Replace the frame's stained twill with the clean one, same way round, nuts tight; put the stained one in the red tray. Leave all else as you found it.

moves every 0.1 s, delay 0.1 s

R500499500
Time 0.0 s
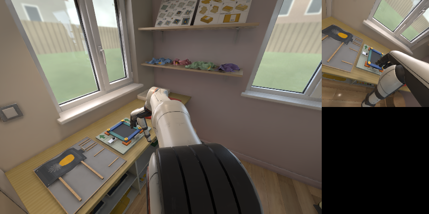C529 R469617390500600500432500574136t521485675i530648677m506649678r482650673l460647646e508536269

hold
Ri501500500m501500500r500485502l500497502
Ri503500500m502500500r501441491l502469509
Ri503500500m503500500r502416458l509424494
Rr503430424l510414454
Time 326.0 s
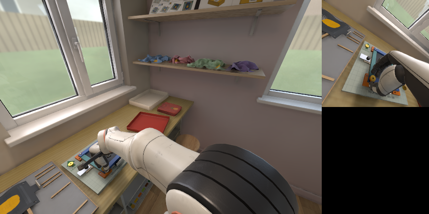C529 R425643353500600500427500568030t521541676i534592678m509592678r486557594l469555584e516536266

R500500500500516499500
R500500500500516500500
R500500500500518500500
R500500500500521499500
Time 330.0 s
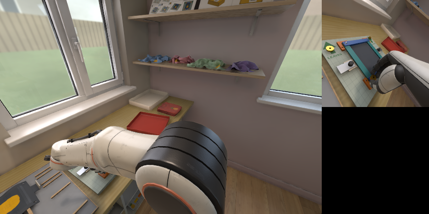C529 R424644353502600499504501600016t521549676i534586678m509585678r486558582l470559575e506535276

R501498499501471502500
R501499499500477502500r500502498
R500499499500478502500
R501499500500479501500
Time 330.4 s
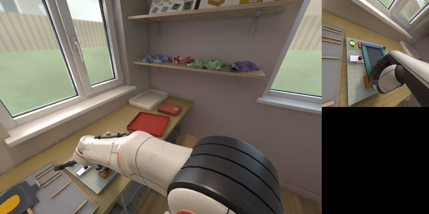C529 R424644352501600500456500590016t521549676i534586678m509585678r486560580l469559572e517536268

R501499500500481501500
R501499500500483501500
R501499500500485501500
R501499500500485501500
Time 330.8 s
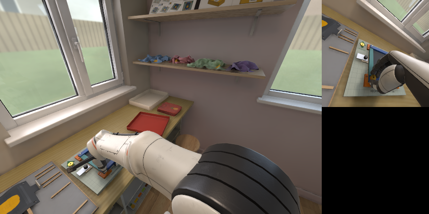C529 R424644352501600500436500577016t521549676i534586678m509585678r486560580l469559572e517536266

R501499500500484500500
R500499500500484500500
R500499500499484501500
R501499500499483501500
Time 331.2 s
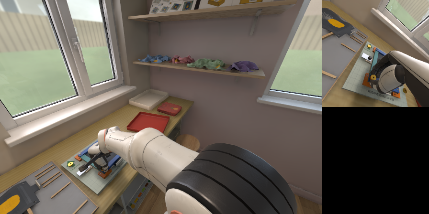C529 R424644352501600501419500559016t520549676i534586678m509585678r486560580l469559572e516536266

R500499500500482500500
R500499500500480500500
R501499500499480500500
R500499500499480501500
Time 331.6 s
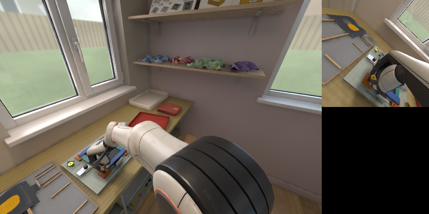C529 R424643353501600500405500530016t520549676i534586678m509585678r486560580l469559572e511535271

R500499500500476501500
R501499500500469500500
R500500500499464500500
R500500500499459500500
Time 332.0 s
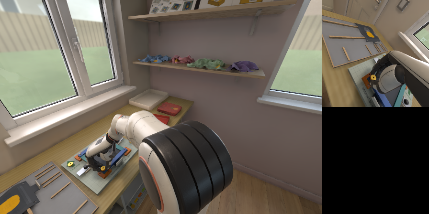C529 R424643353500600501401500486016t520548676i534586678m509585678r486560580l469559572e504535282

R500500500499453499500t503516495r499501499
R501500499499448499500
R501500499498447499500
R501500500498461499500
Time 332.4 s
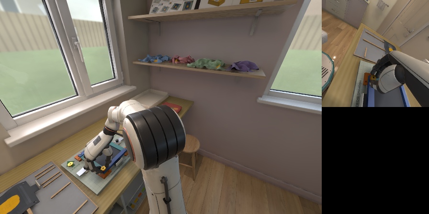C529 R424643352499600501437500422016t521548676i534586678m509585678r485561579l469559572e492540300

R500500500498482498500
hold
R501500499500500499500
Rt501511497i498494498m500496498
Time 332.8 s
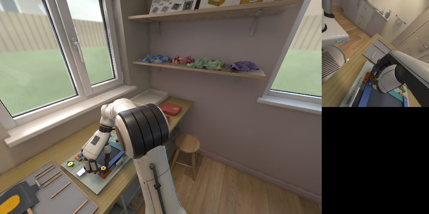C529 R424643353500600500450500413016t521548676i534586678m509584678r485561579l469559572e489542304

Rt501510497
Rt501505499i499497499m500498499
Rt500501500i501500500m500499500l500500501
Rt500499500i501501500m500501500l500500501
Rt500499500i500502500m500502500l501500500
Rt500499500i500502500m500503500l501500500
Rt501497500i500503500m500504500
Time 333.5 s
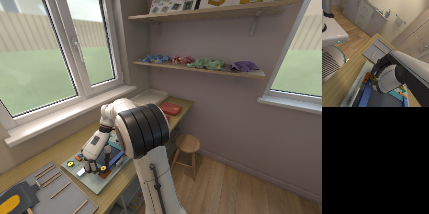C529 R424643353500600500450500413021t521545677i534588678m509587678r485561579l469559572e489542304

Rt501495500i500504500m500505500r500499502l500500503
Rr501497509l501497507
Rt500498500r500498507l501498505
Rr500499504l501497507
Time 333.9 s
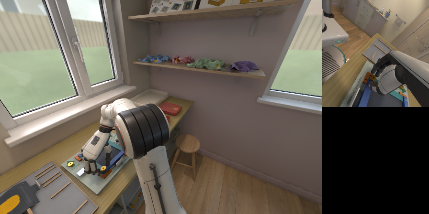C529 R424643353500600500450500413030t522541677i534592678m509592678r486558586l469557578e489542304

Rr500498505l501499506
Rl501498504
R501499499500514500500r500499504l501500502
R501499499500536500500r500500503l501500501
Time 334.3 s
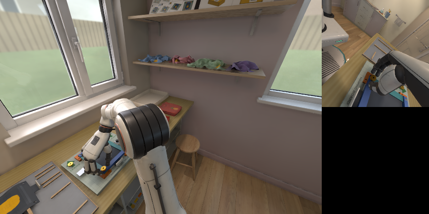C529 R424644352500600500443500418030t522541677i534592678m509592678r486556591l470555583e490541303

R502498500501549500500r500501502
R502498500501553501500r500501502
R501498499501549501500
R501498499502543501500
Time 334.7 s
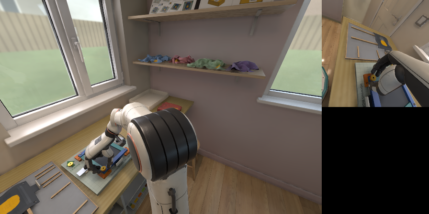C529 R424644353501600499405501470030t522541677i534592678m509592678r486557593l470556584e499537290

R501498499502538501500
R501499500502532501500
R501499500502525501500
R501499500502521501500
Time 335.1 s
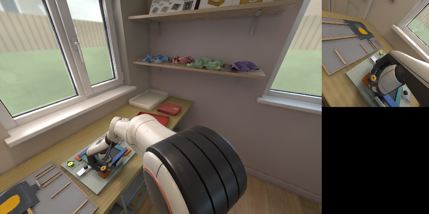C529 R424643353500600499403501523030t522541677i534592678m509592678r486557594l470556584e508535275

R501499499501520500500
R500499499501519500500
R500499500501519500500
R500499500501517500500
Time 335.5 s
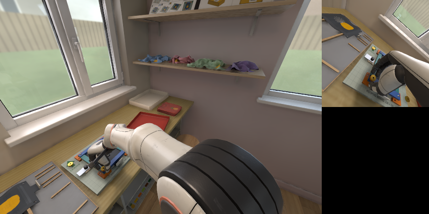C529 R424643353500600499416500555030t522541677i534592678m509592678r486557594l470556584e514536267

R500499500501516500500
R500499500501515500500
R500499499501515500500
R500500499500515499500
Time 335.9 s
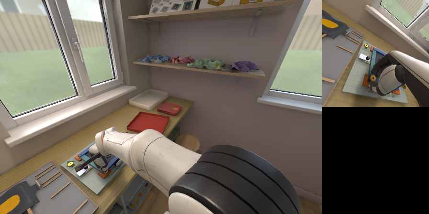C529 R424643353499600500429500571030t522541677i534592678m509592678r486557594l470556584e517536266

R500500500500515499500
R500500500500517500500
R500500500500519500500
R500500500500521499500
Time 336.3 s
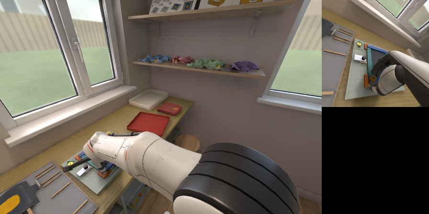C529 R424643352499600500453500588030t522541677i534592678m509592678r486557594l470556584e518536267

R500500500500522499500
R500500500501522499500
R500500500500527499500
R501500500500538499500
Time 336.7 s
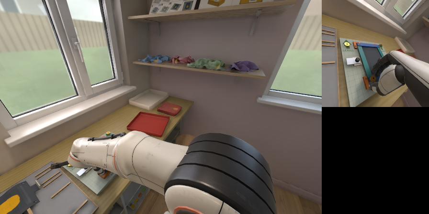C529 R424643353499600500487500599030t522541677i534592678m509592678r486557594l470556584e514536272

R500500500500547499500
R500501500500551499500
R500502500499553499500
R500502500498554499500
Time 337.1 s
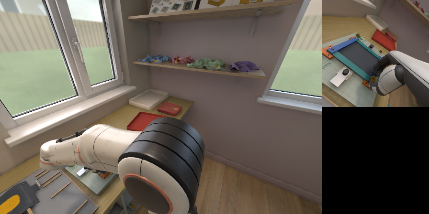C529 R424643353499600501550499587030t522541677i534592678m509592678r486557594l470556584e500536279

R501501499498554499500
R501501499498554499500
R501502499498554499500
R501502499498554499500
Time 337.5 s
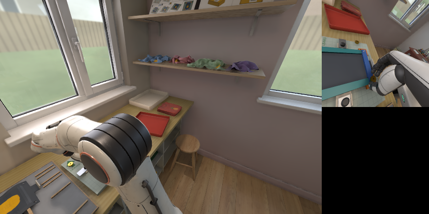C529 R424643353500600502599500512030t522541677i534592678m509592678r486557594l470556584e476543294

R501501499498554500500
R501501499498554501500
R501501500498548501500
R500500499498527501500
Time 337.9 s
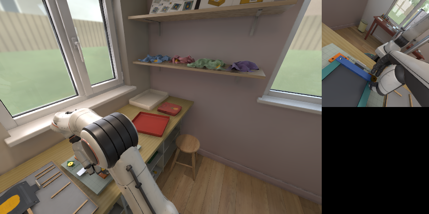C529 R425643353501600501584500445030t522541677i534592678m509592678r486557594l470556584e471548304

hold
hold
R501499500
R501499500t500505500i500496500m500496500
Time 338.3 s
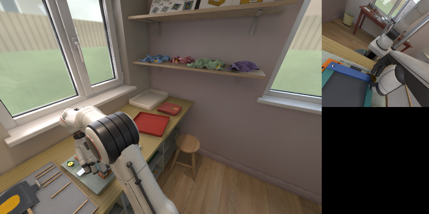C529 R424643353500600500575500433030t522541677i534592678m509592678r486557594l470556584e471549307

R500499498t500506500i500495500m500495500
R499500497i500495500
Rt499500500i500495500m500495500
R501499499500494500500i500495500m500495500
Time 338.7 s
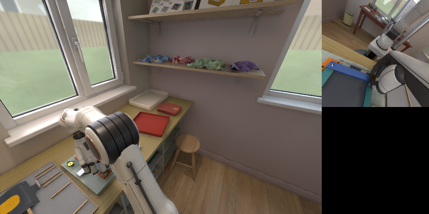C529 R424643352500600500575500434021t522545677i534587678m509586678r486557594l470556584e471549307

R501499499500473500500t500507498i499498499m500499499r500500499
R501499499500454500500t501514496i499496498m500498498r500500496l500501497
R500499499500447500500t502520494i498494497m500496497l501500496
R500499500500446500500r500500496l501501496
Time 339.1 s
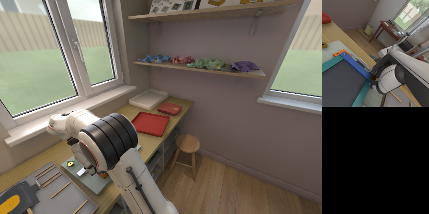C529 R424644352500600499597500475017t522547676i534586678m509585677r486557591l470556582e471548302

R501498500501446500500t501516495i499491497m500494497r500500496l501501496
R501498499501446500500m499494498r500500496
R501498499501446500500r500501496l500501497
R501498499501446500500r500501496l500501497
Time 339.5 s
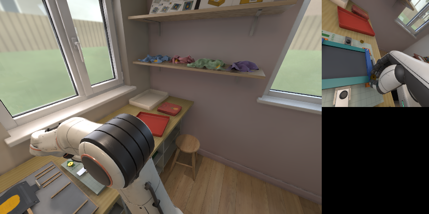C529 R424644352500600499584500554016t522549676i534586678m509585677r486557586l470557578e481540290

R501498499500446501500
R501498499500446501500t501515496r499501496l500501497
R501498499501448501500
R501498499501453502500
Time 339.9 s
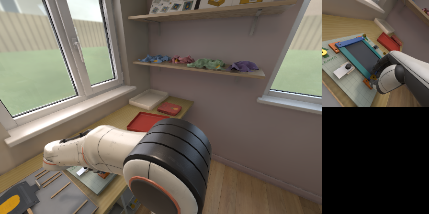C529 R424644352501600499519500598016t522549676i534586678m508585677r486558582l469559574e502535278

R501498499500462502500i498491497r500502498l500501498
R501498499500473502500
R500498499500477502500
R500498499500478501500
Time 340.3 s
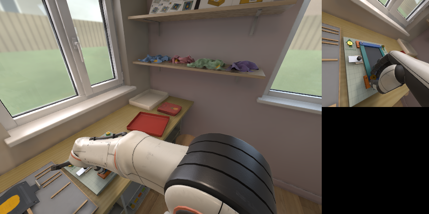C529 R424644352501600500466501594016t521549676i534587678m508585677r486560580l469560572e516536270

R501498500500479501500
R501498500500481501500
R501498501500483501500
R501499501500484501500
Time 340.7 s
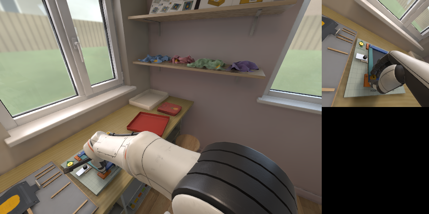C529 R424644352501600500439501579016t521549676i534587678m508585677r486560580l469560572e518536267

R501499501500485501500
R501498500500485501500
R501499500500485501500
R501499500499484501500
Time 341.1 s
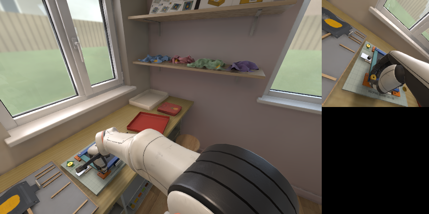C529 R424644352500600501422500563016t522549676i534586678m508585677r486560580l469560572e516536266

R500499500499482500500
R500499500500481500500
R500499500500481500500
R501499500499481501500
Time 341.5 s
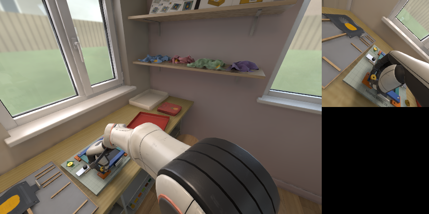C529 R424644352500600501408500540016t522549676i534586678m508585677r486560580l469560572e513536269

R501499500499480501500
R500499500499475500500
R500499500500469500500
R500499500499465500500
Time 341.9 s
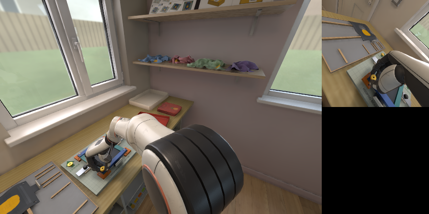C529 R424643352500600501400500498016t521548676i534586678m508584677r486560580l469560572e506535278

R501499500499459500500
R501500500499452499500
R500500499499449499500
R500500499499448499500
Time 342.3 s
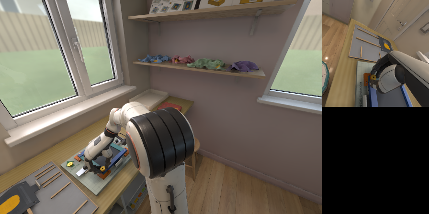C529 R424643352499600502424500435016t521548676i534586678m508584677r486560580l469560572e495538296

R501500500498463499500
R501500500498484498500
R501499499
hold
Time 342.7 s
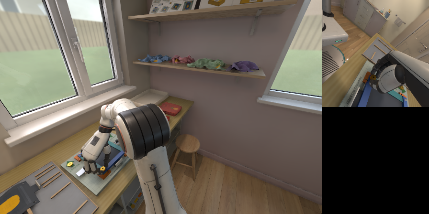C529 R424643352499600500451500413016t522548676i534586678m508584677r486560580l469560572e489542304

Rt501514496m501495498r499501500
Rt501506498i499496499m500498499r500501500
Rt500499500i500501500m499500500r500499500
Rt500499500m499501500r500499500
Rt500499500i500502500m500502500
Rt500499500i500502500m500503500
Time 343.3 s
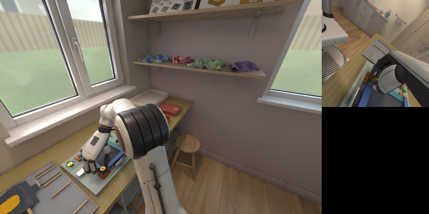C529 R424643352500600500450500413019t521546677i534587678m508585677r486560580l469560572e489542304

Rt500497500i500504500m500504500
Rt500495500m501505500r500499506l501498505
Rr500499505l500498504
Rr500498510l501497508
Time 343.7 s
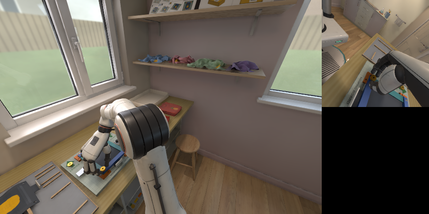C529 R424643352500600500450500413028t521542677i534591678m508590677r486559583l469558575e489542304

Rm500501501l500499505
Rr500499506l500501504
R501499500500501500500r500500503l500500502
R501499500500516500500r500500503l501500502
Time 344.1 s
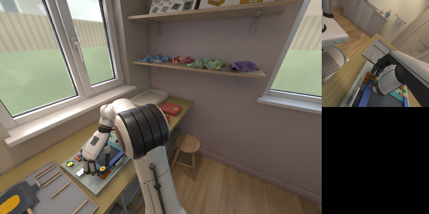C529 R424643352500600500450500413030t521541677i534592678m509592678r486557591l469557581e489542304

R501499499501538500500
R502498499501550501500l501500502
R502498499501553501500l500499501
R501498500501548501500l500499501
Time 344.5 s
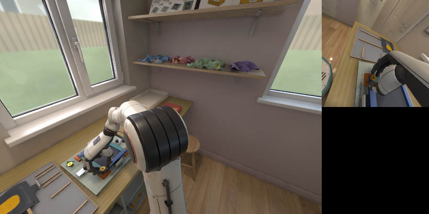C529 R424643352501600499411501454030t521541677i534592678m508592678r486557594l470557583e496538294

R501498500502542501500l500499501
R501498499502537501500
R501498499502531501500
R501499500502524501500
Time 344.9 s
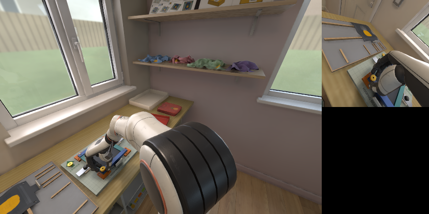C529 R424643352501600499401501514030t521541677i534592678m508592678r486557594l469556584e507535277

R501499500502520500500
R501499500501519500500
R500499499501519500500
R500499499501519500500
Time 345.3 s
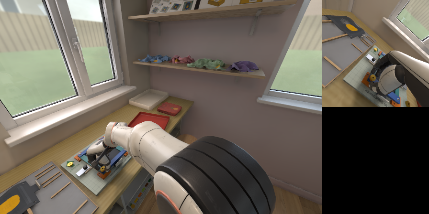C529 R424643352500600499412501547030t521541677i534592678m508592678r486557594l469556584e513536268

R500499500501517500500
R500499500501516500500
R499499500501515500500
R500499499501515500500
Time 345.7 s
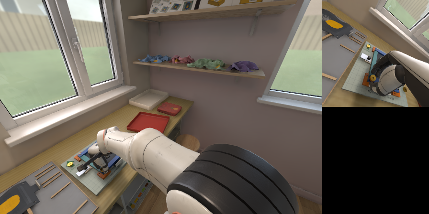C529 R424643352500600500427500568030t521541677i534592678m508592678r486557594l469556584e517536266

R500500499500516500500
R500500500500516500500
R500500500500516499500
R500500500500519499500
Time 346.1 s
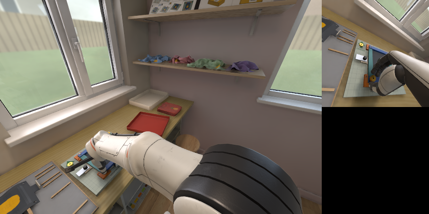C529 R424643352500600500446500584030t521541677i534592678m508592678r486557594l469556584e518536267

R500500500500521499500
R500500500500522499500
R500500500500523500500
R500500500500528500500
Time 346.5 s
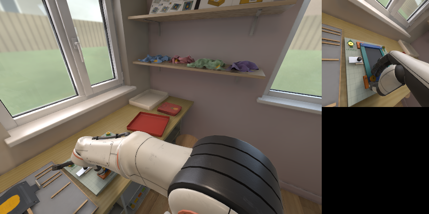C529 R424643352499600500476500597030t521541677i534592678m508592678r486557594l469556584e516536271

R501500500500538499500
R500500500500546498500
R500501500500551498500
R500502500499554499500
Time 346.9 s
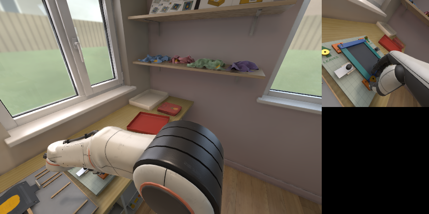C529 R424643352499600501541499591030t521541677i534592678m508592678r486557594l469556584e500536279

R500502499499554499500
R501502499499554499500
R501502499498554499500
R501501500498554499500
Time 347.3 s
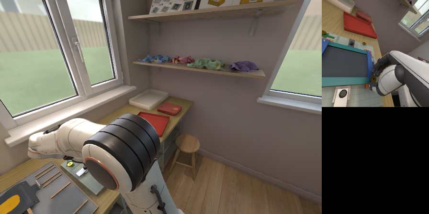C529 R424643352499600502591500542030t521541677i534592678m508592678r486557594l469556584e484539288

R501501500498555500500
R501502499498555501500
R501501499498553501500
R501500499498547501500
